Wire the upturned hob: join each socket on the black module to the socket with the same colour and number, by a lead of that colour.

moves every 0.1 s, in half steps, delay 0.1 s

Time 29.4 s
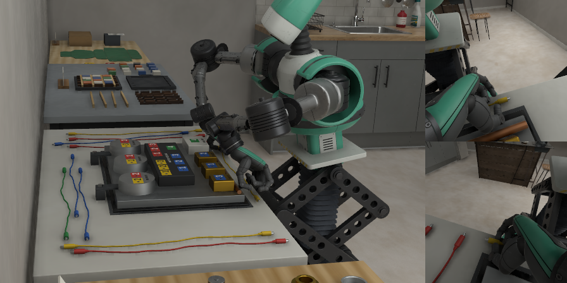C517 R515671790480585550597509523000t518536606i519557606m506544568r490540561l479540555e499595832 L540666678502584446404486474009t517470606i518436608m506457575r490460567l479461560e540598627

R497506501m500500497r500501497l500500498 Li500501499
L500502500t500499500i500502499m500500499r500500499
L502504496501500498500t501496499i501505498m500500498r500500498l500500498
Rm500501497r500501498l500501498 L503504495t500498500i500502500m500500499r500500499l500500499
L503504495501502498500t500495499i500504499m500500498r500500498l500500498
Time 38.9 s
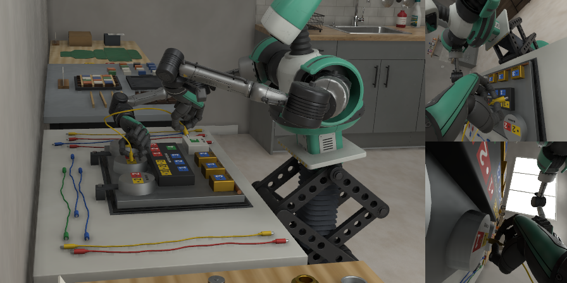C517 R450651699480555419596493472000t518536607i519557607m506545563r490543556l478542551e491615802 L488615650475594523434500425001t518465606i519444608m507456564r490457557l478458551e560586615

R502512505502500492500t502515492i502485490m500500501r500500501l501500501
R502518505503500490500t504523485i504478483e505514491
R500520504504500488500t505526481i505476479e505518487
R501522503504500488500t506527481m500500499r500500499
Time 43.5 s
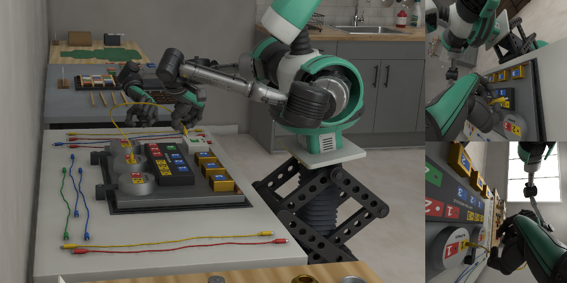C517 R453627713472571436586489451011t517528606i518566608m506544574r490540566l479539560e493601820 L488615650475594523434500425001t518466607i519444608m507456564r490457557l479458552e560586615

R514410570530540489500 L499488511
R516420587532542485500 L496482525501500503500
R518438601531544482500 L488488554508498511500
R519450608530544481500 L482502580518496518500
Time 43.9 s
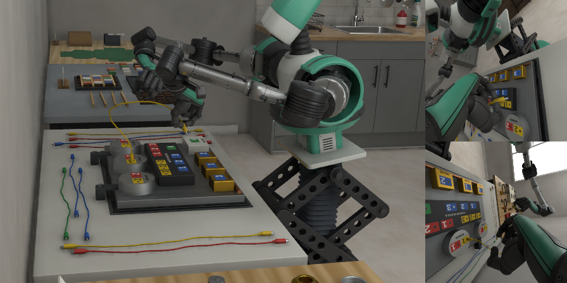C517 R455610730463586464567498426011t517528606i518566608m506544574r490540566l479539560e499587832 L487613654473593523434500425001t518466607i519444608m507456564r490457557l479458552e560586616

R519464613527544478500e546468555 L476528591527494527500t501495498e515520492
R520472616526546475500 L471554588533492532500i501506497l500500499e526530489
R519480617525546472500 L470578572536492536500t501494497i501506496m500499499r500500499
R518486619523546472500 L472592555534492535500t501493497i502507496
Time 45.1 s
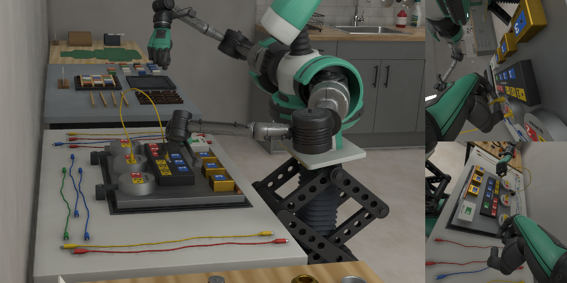C517 R468604803510597520489521403011t517528606i518566608m506544574r490540566l479539560e527587856 L475641682438562549440503420001t518465607i519444608m507455563r490457556l478458551e565601614

R502512514 Li501504497r500500501l500500501
hold
hold
hold
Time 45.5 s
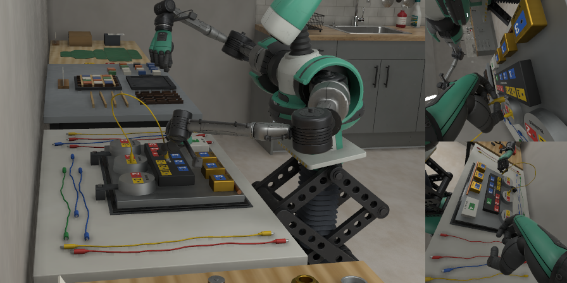C517 R468606806511597520489521403011t517528606i518566608m506544574r490540566l479539560e529588857 L475641682438562549440503420001t518465607i519444608m507456564r490457557l478458552e565601614

hold
hold
hold
hold
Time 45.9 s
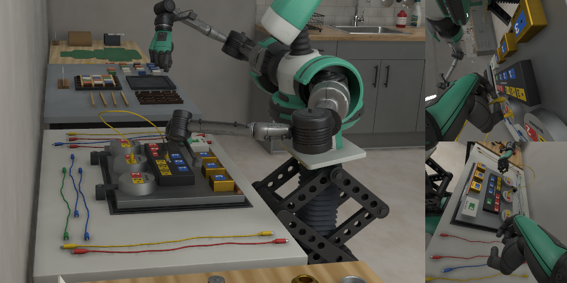C517 R468606806511597520489521403011t517528606i518566608m506544574r490540566l479539560e528588856 L475640682438562549440503420001t518465606i519444608m507456564r490457557l478458552e565601614

hold
hold
hold
hold
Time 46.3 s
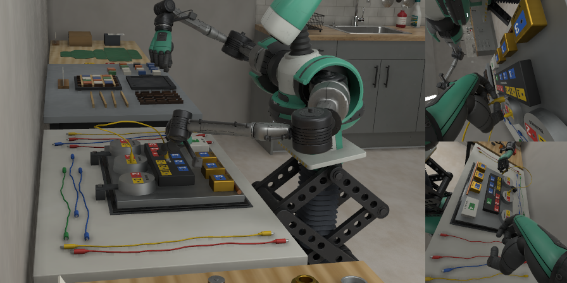C517 R468606806511597520489521403011t517528606i518566608m506544574r490540566l479539560e528588856 L475641682438562549440503420001t518465606i519444608m507456564r490457557l478458552e565601614

hold
hold
hold
hold
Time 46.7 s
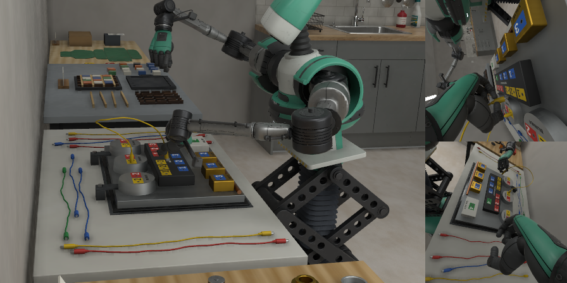C517 R468606806511597520489521403011t517528606i518566608m506544574r490540566l479539560e528588856 L475641682438562549440503420001t518465606i519444608m507456564r490457557l478458552e565601614

hold
hold
hold
L502520496507498504500
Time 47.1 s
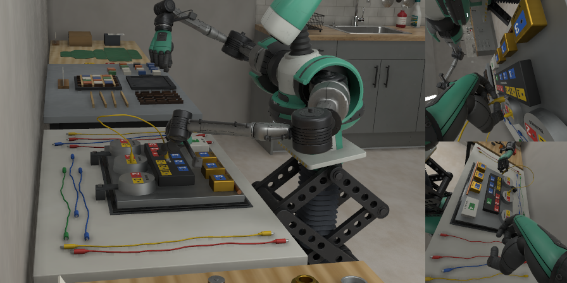C517 R468606806511597520489521403011t517528606i518566608m506544574r490540566l479539560e528588856 L475641682438562549440503420001t518465606i519444608m507456564r490457557l478458552e565601614

L501540494514498507500
L502540492514498507500
L503528495509500505500e507526504
L501520498e504524504
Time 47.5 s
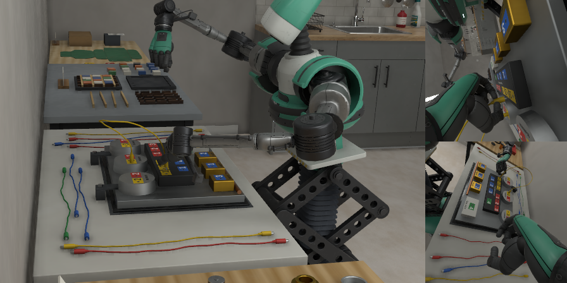C517 R468606806511597520489521403011t517528606i518566608m506544574r490540566l479539560e529588856 L475647681435554553441507420001t518465606i519444608m507456564r490457557l478458552e567606614

L502516501e500520504
L499510502
L499506502
hold
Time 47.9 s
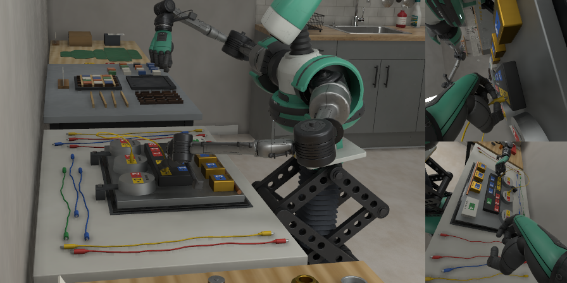C517 R468606806511597520489521403011t517528606i518566608m506544574r490540566l479539560e529587857 L475650681435554553441508420001t518465606i519444608m507456564r490457557l478458552e567609614

hold
Li501506497
Lt501495498r500500499l501500499
Lm500499499
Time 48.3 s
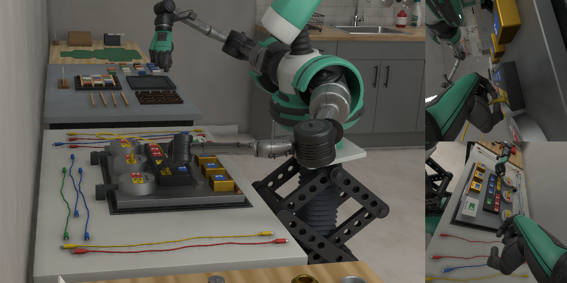C517 R468606806511597520489521403011t517528606i518566608m506544574r490540566l479539560e529587857 L475650681435554553441508420001t518465606i519444608m507456564r490457557l478458552e567609614

Lt501496499i501505498
hold
Lm500500501l500500501
Lt500495498i501505497
L500502500t501492496i502508495
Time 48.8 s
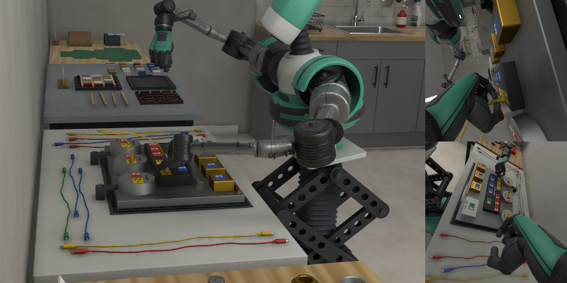C517 R468606806511597520489521403011t517528606i518566608m506544574r490540566l479539560e529587857 L475650681435554553441508420001t518465607i519444608m507455564r490457557l478458551e567609614

L501508498502500496500t502486493i503513491m500501501r500500501
L501512498505500491500t502485492i503514490m500501500e496516504
L501516498505500489500t502482490i503517488m500500499r500500499l500500499e495522506
L501520498505500489500t504480488i505519486e494520508
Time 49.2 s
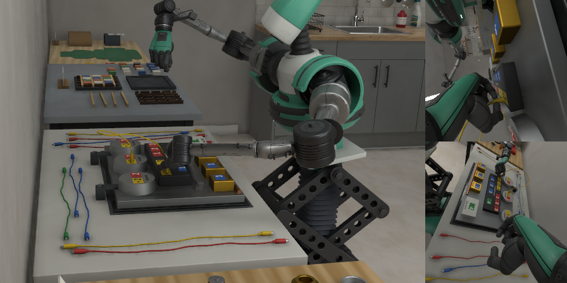C517 R468606806511597520489521403011t517528606i518566608m506544574r490540566l479539560e528588857 L475651681437555554441511420000t517465606i518444608m507456564r490457557l478458552e567611615

R500498500 L500522500505500491500t504477486i505521484e494518508
L500522500503500490500t505475483i506523481m500500499e491518509
L500522500502500492500t506473481i506525478
Li506525479
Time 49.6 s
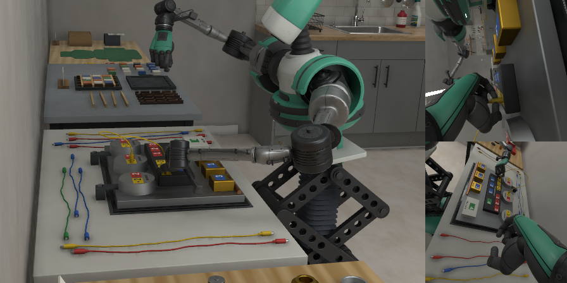C517 R468606806511597520489521403011t517528606i518566608m506544574r490540566l479539560e529587857 L475653681440558556442517420000t515464605i518443608m507455563r490457556l478458551e566613616

hold
Lt507474482
hold
hold
